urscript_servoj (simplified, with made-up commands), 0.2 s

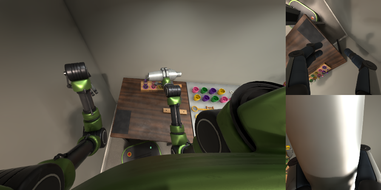R joints 11 -12 125 1 -63 -2, 587 -310 289, 99 -16 0, 0 0 100, 35, tips 0 -36 143, 12 16 143, -12 17 143. L joints -8 19 124 -22 -106 -160, 537 198 322, 0 0 -100, 90 43 1, 56, tips 0 37 146, 12 -35 146, -12 -35 146. Torso joints 716. Base. Head -15 60. Camera 99 -20 884, 48 -13 -87, -27 -96 0
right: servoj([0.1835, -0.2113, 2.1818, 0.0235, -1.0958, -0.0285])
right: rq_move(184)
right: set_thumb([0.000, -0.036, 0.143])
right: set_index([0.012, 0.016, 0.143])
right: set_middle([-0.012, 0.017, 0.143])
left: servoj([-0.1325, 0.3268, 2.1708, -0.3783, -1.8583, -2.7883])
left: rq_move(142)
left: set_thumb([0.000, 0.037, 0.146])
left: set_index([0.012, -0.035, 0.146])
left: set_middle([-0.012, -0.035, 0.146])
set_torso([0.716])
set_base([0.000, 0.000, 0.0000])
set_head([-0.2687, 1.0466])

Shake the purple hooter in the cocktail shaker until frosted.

right: servoj([-0.1286, -0.2141, 2.1871, -0.0049, -1.0997, 0.0055])
right: rq_move(214)
right: set_thumb([0.000, 0.000, 0.132])
right: set_index([0.012, -0.009, 0.132])
right: set_middle([-0.012, -0.013, 0.129])
left: servoj([-0.1294, 0.3256, 2.1718, -0.3760, -1.8575, -2.7898])
left: set_thumb([0.000, 0.037, 0.145])
left: set_index([0.012, -0.036, 0.146])
left: set_middle([-0.012, -0.036, 0.146])
set_base([0.000, 0.000, 0.0006])
